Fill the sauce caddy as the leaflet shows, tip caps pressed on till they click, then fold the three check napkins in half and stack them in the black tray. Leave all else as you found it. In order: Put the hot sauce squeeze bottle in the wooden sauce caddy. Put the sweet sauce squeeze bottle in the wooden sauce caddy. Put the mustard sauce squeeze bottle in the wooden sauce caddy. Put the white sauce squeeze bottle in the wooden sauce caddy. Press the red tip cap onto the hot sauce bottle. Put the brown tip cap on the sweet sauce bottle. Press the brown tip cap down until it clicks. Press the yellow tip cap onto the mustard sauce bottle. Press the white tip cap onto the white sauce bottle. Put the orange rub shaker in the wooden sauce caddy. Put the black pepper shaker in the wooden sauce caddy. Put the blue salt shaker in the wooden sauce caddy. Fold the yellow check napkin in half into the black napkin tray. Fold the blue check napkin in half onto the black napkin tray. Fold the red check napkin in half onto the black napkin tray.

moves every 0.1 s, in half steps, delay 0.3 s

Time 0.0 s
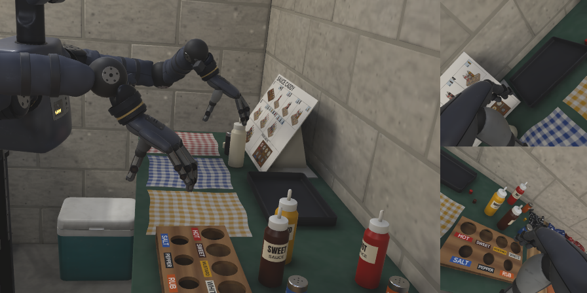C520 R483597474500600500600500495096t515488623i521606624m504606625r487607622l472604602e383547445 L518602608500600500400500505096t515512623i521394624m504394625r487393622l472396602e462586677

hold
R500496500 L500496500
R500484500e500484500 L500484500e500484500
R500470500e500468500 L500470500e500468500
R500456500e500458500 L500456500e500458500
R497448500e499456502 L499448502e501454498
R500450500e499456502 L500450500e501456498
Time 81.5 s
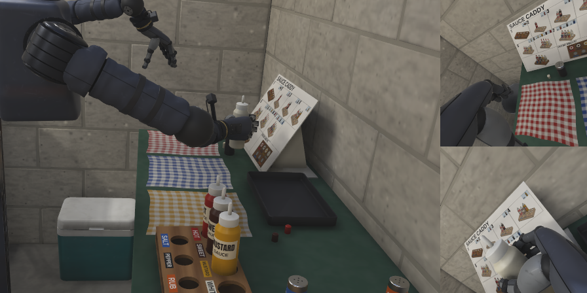C520 R532606636509508599599493492040t515516624i520571625m504570625r487571621l472568609e497582516 L460577672500600500422500437096t515512623i521394624m504394625r487393622l472396602e367544687

R499462405e514446412
R499462405e503456408
R497462404e493466405
R496462405e486468405
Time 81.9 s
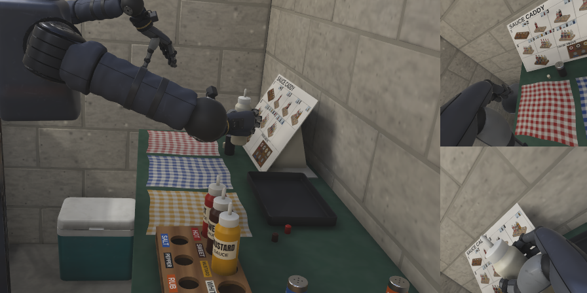C520 R532598617509508599599493491040t515515624i520571625m503570625r487571621l472568609e503571498 L460576672500600500422500437096t515512623i521394624m504394625r487393622l472396602e367544687

R499462405e479466404
R499462405
R497462406
R497464406
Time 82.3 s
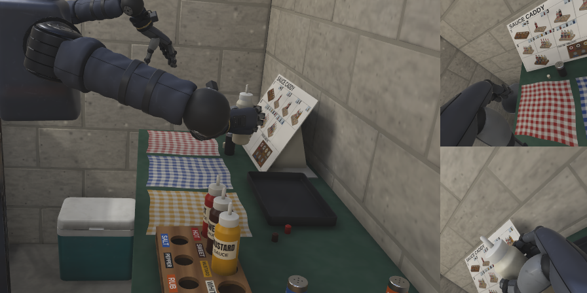C520 R531590597509508599599493491040t515516624i520571625m503571625r487571621l472569609e502562478 L460577672500600500422500437096t515512623i521394624m504394625r487393622l472396602e367544687

R499462405
R499462405
R497462406
R497464406
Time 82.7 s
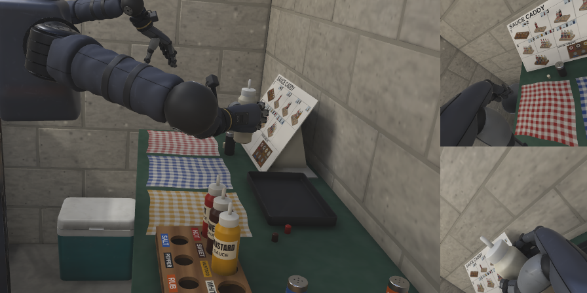C520 R531582576509508599599493492040t514515624i520571625m503571625r487571621l472569609e494556458 L460576672500600500422500437096t515512623i521394624m504394625r487393622l472396602e367544687

R496468405
R494474404
R494480404500502500500
R493486403500504500500
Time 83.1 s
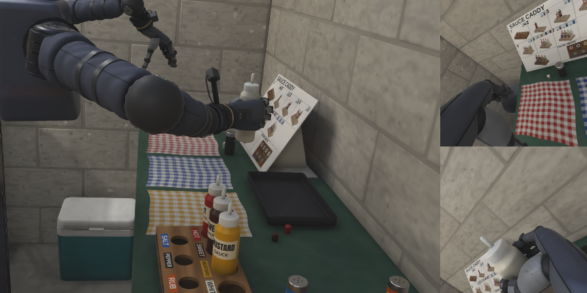C520 R531574556509507599599493492040t514516624i520571625m503571625r487571621l472569609e479550439 L460576672500600500422500437096t515512623i521394624m504394625r487393622l472396602e367544687

R491492401501506498500
R490498400
R490498400502504501500
R491498401502506501500
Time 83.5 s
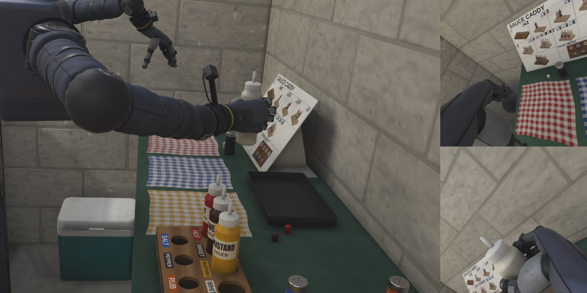C520 R530570535510507599599493490040t514515624i520571625m503571625r487571621l472569609e460547426 L460576672500600500422500437096t515512623i521394624m504394625r487393622l472396602e367544687

R490498400500506500500
R490500400500504500500
R488500402500504500500e442470495
R490500403500504500500e448472498
